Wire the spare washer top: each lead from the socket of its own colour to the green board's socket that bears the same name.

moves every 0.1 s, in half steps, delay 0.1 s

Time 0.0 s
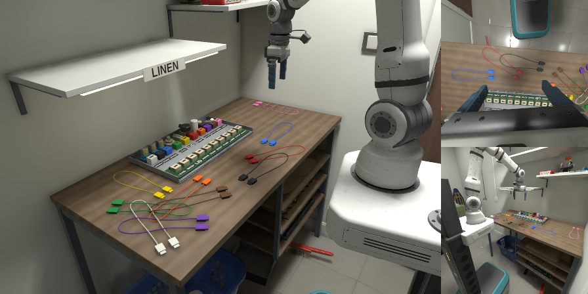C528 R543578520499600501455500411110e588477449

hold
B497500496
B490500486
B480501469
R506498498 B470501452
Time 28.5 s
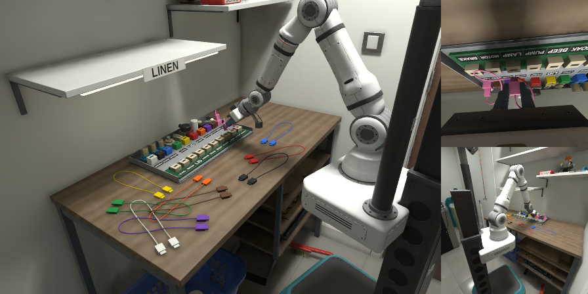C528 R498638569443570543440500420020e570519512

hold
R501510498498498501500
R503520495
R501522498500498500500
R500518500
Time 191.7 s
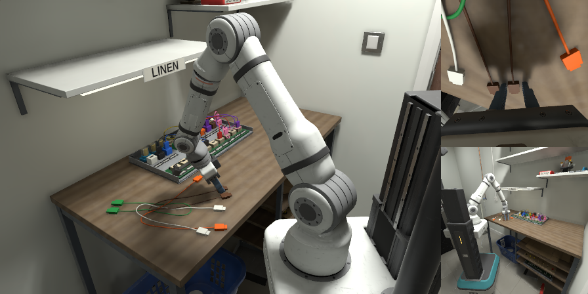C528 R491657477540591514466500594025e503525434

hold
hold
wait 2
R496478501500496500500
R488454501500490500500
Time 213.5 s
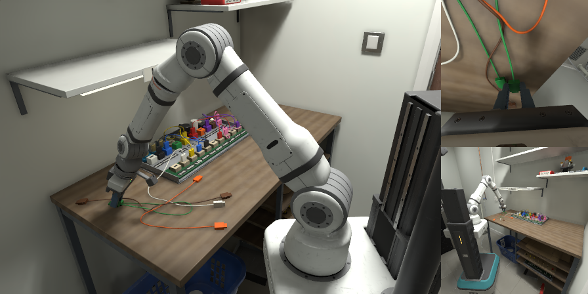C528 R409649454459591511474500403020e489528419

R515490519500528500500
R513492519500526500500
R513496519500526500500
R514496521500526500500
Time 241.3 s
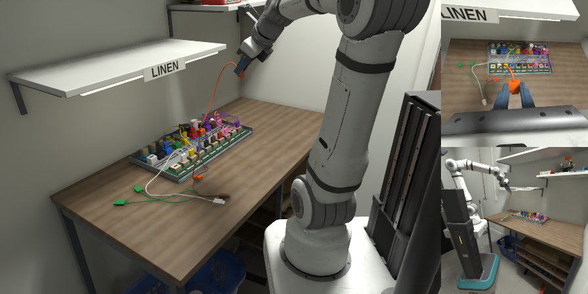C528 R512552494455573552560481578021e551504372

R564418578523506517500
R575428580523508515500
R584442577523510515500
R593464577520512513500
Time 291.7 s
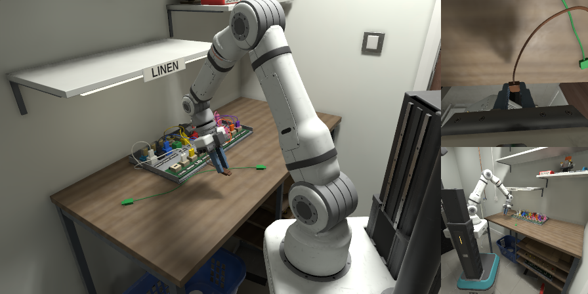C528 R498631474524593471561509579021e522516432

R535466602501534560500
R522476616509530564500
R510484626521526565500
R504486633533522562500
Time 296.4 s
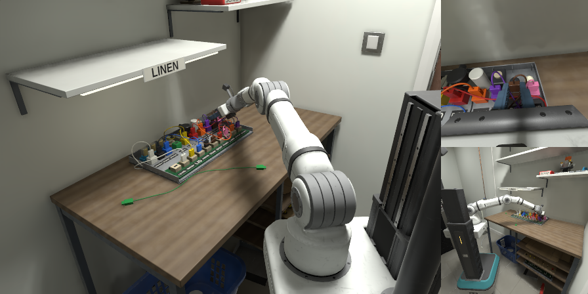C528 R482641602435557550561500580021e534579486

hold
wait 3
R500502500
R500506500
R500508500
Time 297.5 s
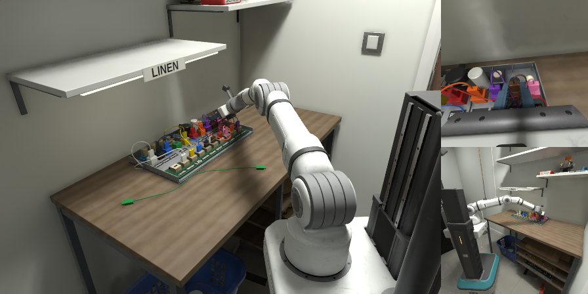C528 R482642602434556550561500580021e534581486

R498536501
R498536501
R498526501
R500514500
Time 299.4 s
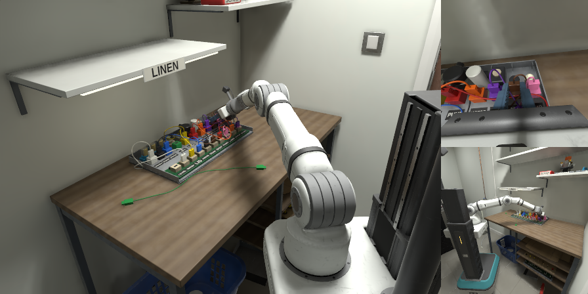C528 R482643603434557550561500580026e534581486

hold
hold
R505494495498500501500
R517480487496502499500
R529460478496504499500
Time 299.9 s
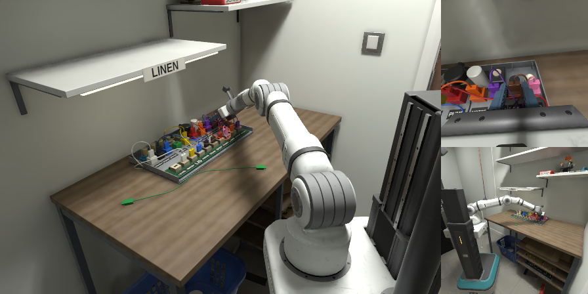C528 R483642602434557549561501579031e535577485

R539442469496504499500
R543430460493504498500
R541422452492502494500
R542438433490496486500
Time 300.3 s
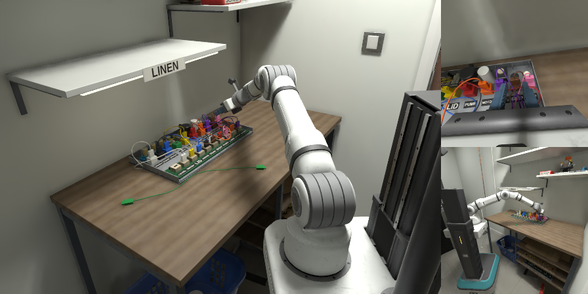C528 R491631596437559549563503578031e538563481

R550470406483490474500
R556494390478484462500
R556502384476480455500
R557506386476478446500
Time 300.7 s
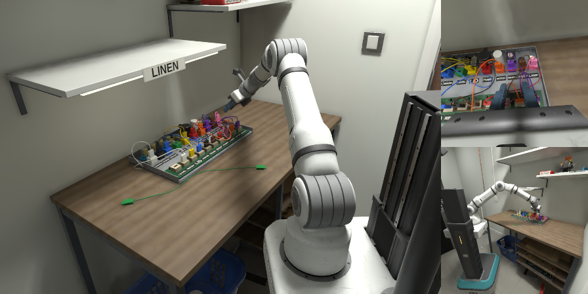C528 R501623577446575539559501581031e541543470

R555508388476478442500
R551514389477478438500
R550518392479480435500
R548524392480480433500
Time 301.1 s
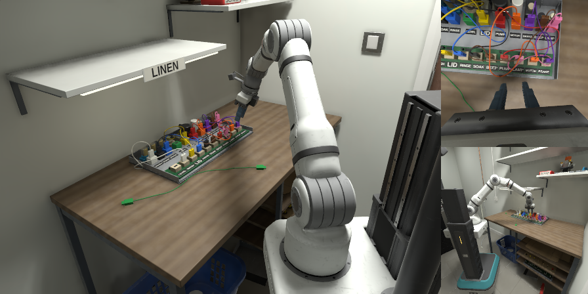C528 R513625553476595518544494589031e539531459

R546530393480480431500
R543536396480478433500
R539544397482476439500
R533550406483480451500
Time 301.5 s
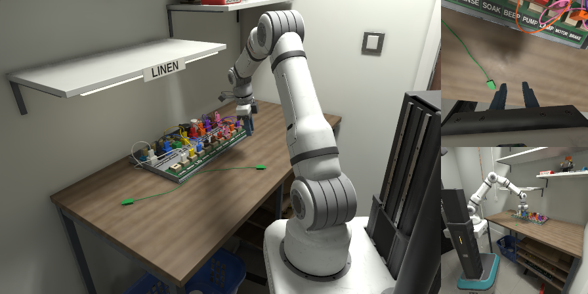C528 R524632527528596503523490597031e529526450

R525550423483484465500
R518548443484490477500
R511540464487496489500
R506528482491500496500
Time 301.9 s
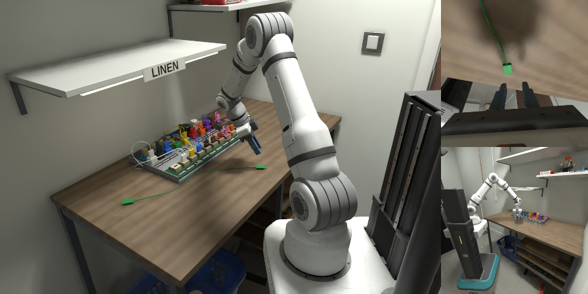C528 R529643512549587496512497599031e524528452

R503512495496500499500
R500504500
hold
hold
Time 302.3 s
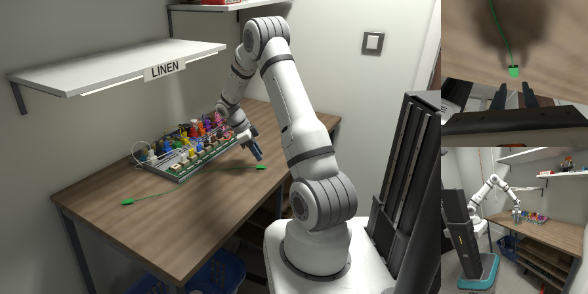C528 R529645511550587494512500599031e524529453

hold
R500520500500498500500
R498542501500496500500
R498552501
R499546498
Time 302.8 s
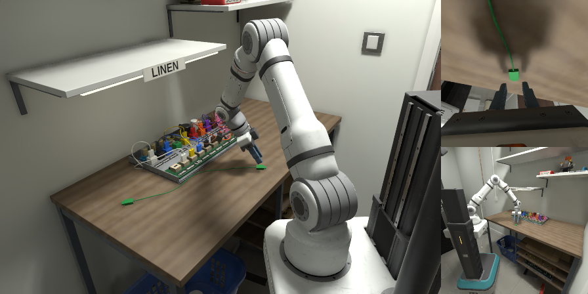C528 R529651511550586495510500599031e522533456

R500526500
hold
hold
R500500500500498500469
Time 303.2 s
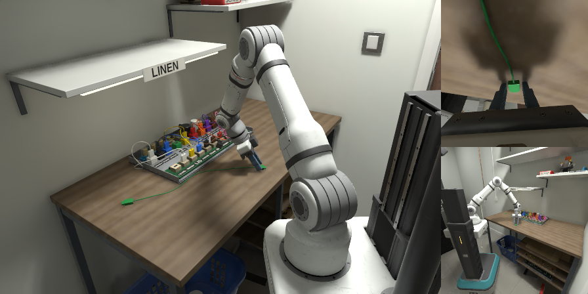C528 R529656511550587495510500599031e522535458

hold
hold
hold
hold
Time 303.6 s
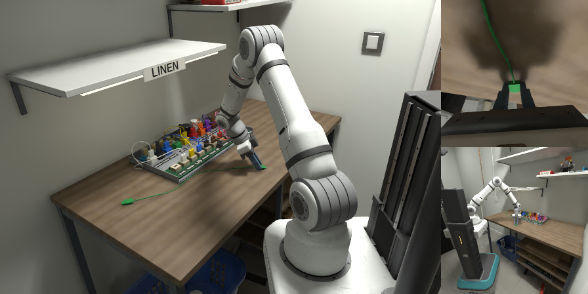C528 R529656511550587495509500600021e522535458

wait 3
R498478501505500503500
R492452502508502506500
R471432508506506521500
R448424514503508536500
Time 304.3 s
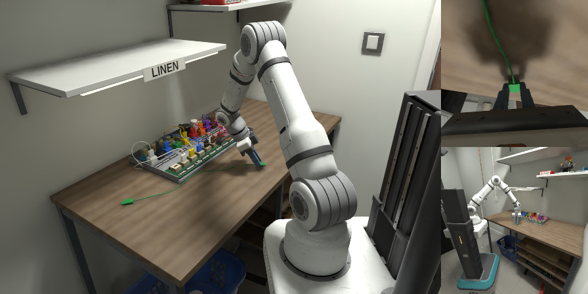C528 R527649511546589498510497599021e524529452

R432420518500508554500
R422420517497506567500
R419424513499500573500
R419430507503496574500
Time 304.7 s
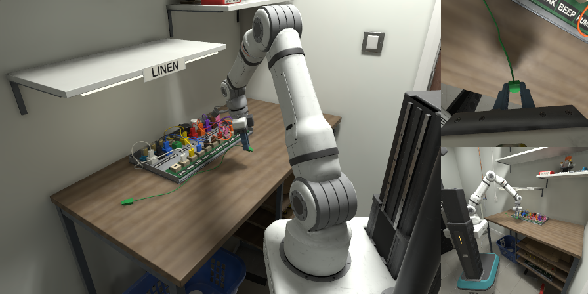C528 R512632515506600496515503599021e532520443

R424436495506496571500
R430444485508498568500
R435454472507504564500
R442462461508510560500
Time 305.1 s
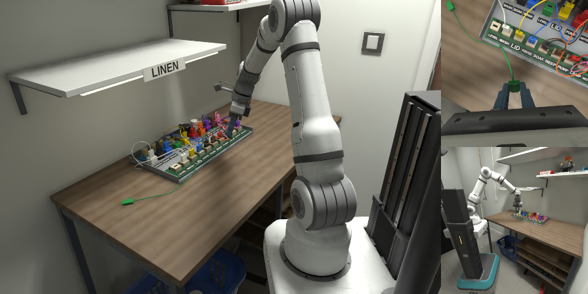C528 R496619513457590501511504599021e539515436

R451472455508518554500
R456480452505524548500
R460486451505528542500
R461490452505530536500
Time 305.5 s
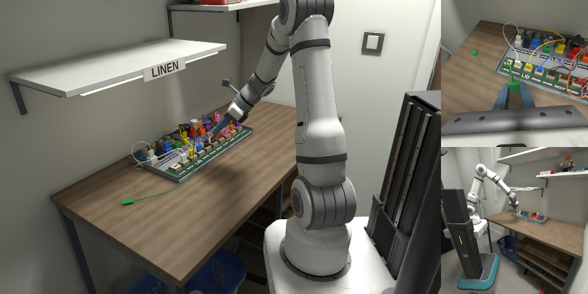C528 R486613503428568514523505597021e541510427

R459496453506530530500
R456500458506530523500
R448506468507526517500
R440510483509524510500
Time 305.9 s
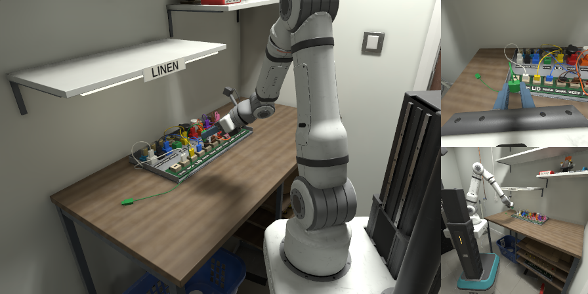C528 R478613495421552531541507591021e540508422

R430518508512524505500
R420524527513522501500
R418542549512518497500
R420558558507514496500
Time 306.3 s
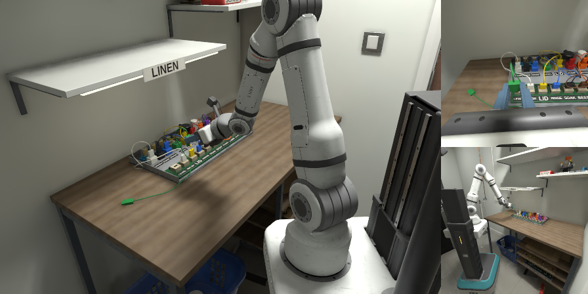C528 R461617496426546550557501582021e526513427

R440574549501506496500
R464580530495502495500
R486570516493500496500
R495550505495500495500
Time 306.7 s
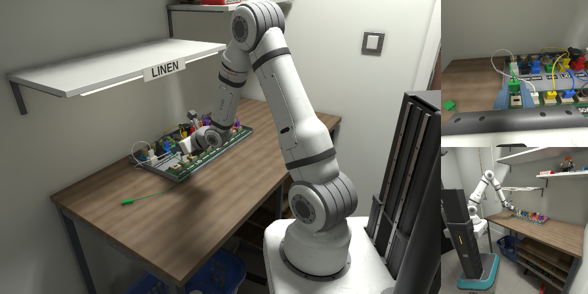C528 R450633505430549553560499580021e514523440

R500526500
R500508500
hold
hold
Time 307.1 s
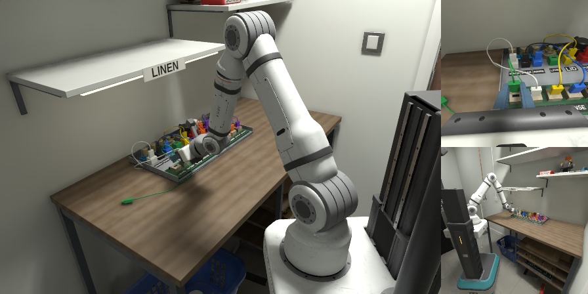C528 R449638505431551552560500580021e513525442

hold
hold
hold
hold
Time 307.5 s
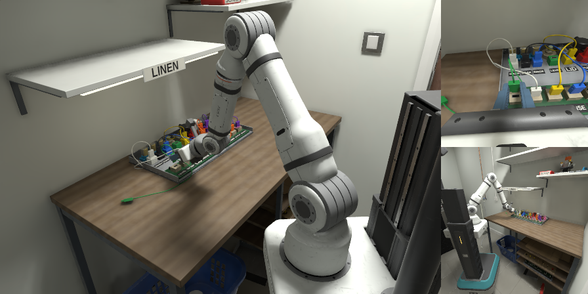C528 R449638505431551552560500580021e513525442

hold
hold
hold
hold
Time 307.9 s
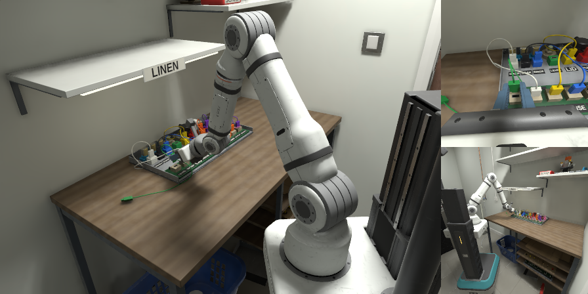C528 R449638505431551552560500580021e513525442

hold
hold
hold
hold
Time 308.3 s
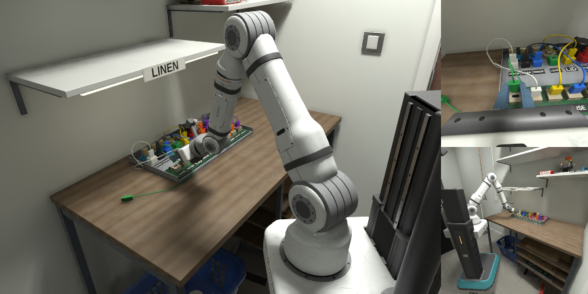C528 R449638505431551552560500580021e513525442

hold
R503508497
R505518497501500502500
R503520497
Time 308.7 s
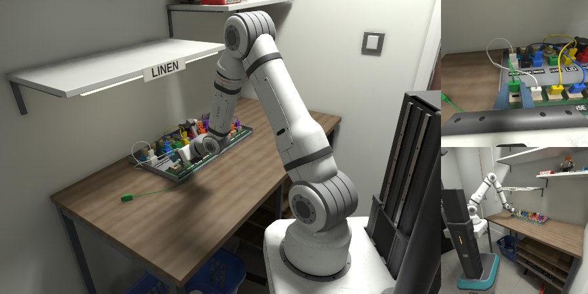C528 R450640505431551552560500580021e512526443

R502516499
R500514500
R500514500
R500518500
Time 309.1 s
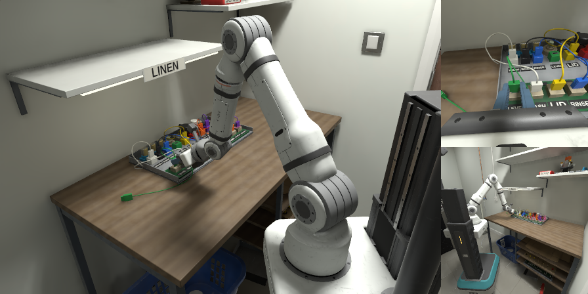C528 R450643505431550552560500580021e511528445

R500524500
R500528500
R500530500
R500528500
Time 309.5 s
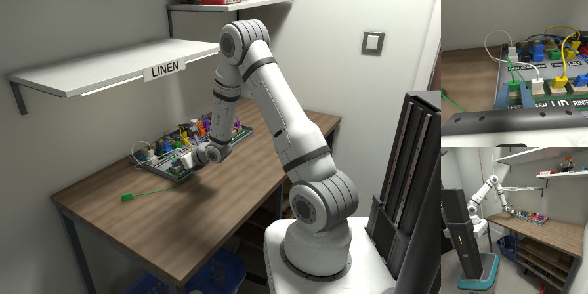C528 R450645505430548552560500580021e510530447

R500524500
R500512500
R500500500
R500498500
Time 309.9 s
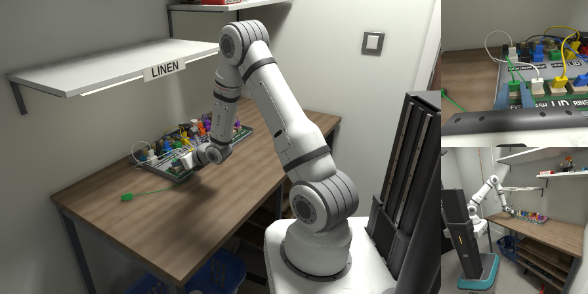C528 R450645505430548552560500580021e510530446

R500496500
hold
hold
hold
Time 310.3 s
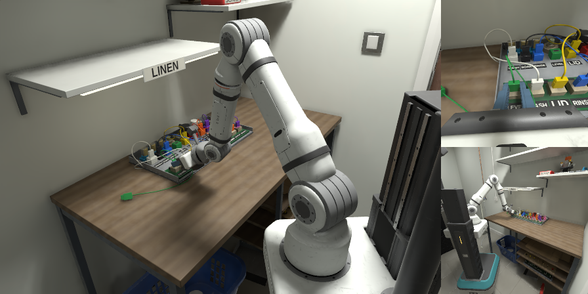C528 R450645505431550552560500580021e510529446

hold
hold
hold
hold
